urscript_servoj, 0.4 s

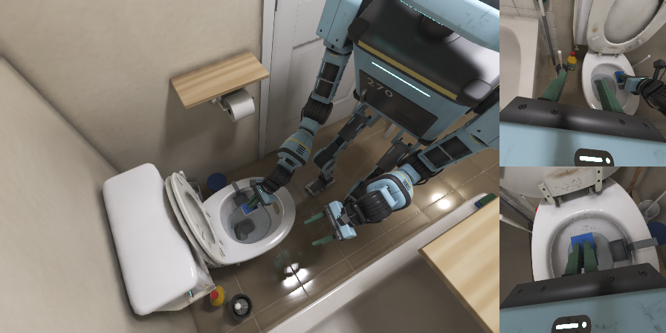R joints 40 -6 -15 67 149 43 44, 566 -157 490, 64 -14 -76, -22 -98 0, 7. L joints 28 -10 -6 116 9 -66 155, 521 111 701, 69 -33 -64, -43 -90 0, 60. Torso joints 339. Base. Camera 806 150 1505, -31 -39 -87, -77 64 -1
servoj([0.7060, -0.0968, -0.2641, 1.1632, 2.6026, 0.7511, 0.7706]) # right
rq_move(239) # right
servoj([0.4815, -0.1730, -0.1068, 2.0291, 0.1606, -1.1594, 2.7070]) # left
rq_move(116) # left
set_torso([0.339])
set_base([0.000, 0.000, 0.0000])

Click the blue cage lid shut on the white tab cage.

servoj([0.7899, -0.1086, -0.2144, 0.8341, 2.4371, 0.5262, 0.9565]) # right
rq_move(255) # right
servoj([0.4805, -0.1725, -0.1069, 2.0289, 0.1609, -1.1584, 2.7069]) # left
